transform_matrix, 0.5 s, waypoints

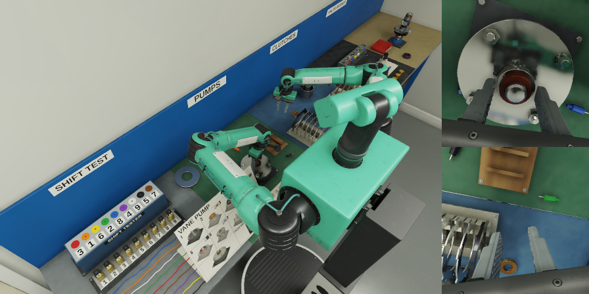R 558 -437 200, 0 0 -100, 92 40 0, 32. L 463 -145 97, 0 1 -100, -20 98 1, 50. Base. Camera -68 572 1273, 48 -42 -77, -69 -73 -2
right matrix: -0.400 0.917 -0.001 0.558 0.917 0.400 0.004 -0.437 0.004 0.000 -1.000 0.200; gripper: 0.032
left matrix: -0.980 -0.198 0.001 0.463 -0.198 0.980 0.008 -0.145 -0.003 0.008 -1.000 0.097; gripper: 0.050
base: 0.000 0.000 0.000

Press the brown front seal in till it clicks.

right matrix: -0.400 0.917 -0.001 0.558 0.917 0.400 0.004 -0.438 0.004 0.001 -1.000 0.200
left matrix: -0.982 -0.190 0.001 0.463 -0.190 0.982 0.006 -0.145 -0.003 0.006 -1.000 0.103
